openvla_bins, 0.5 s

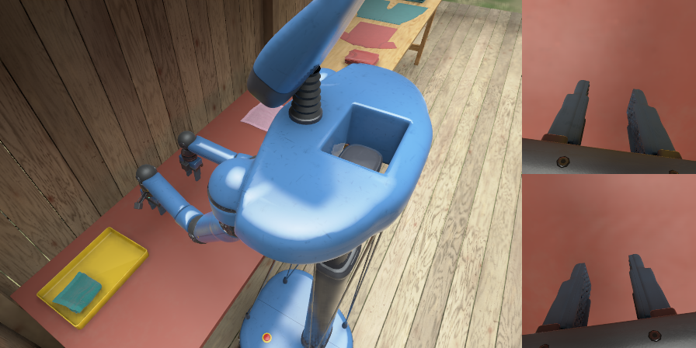R -311 6 1545, -3 65 76, 83 44 -34, 41. L -435 146 1421, -4 65 76, -83 -44 34, 41. Base. Camera 2055, -3 -69 -73

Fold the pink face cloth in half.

128 128 128 128 128 128 111 128 128 128 128 128 128 111 129 74 128
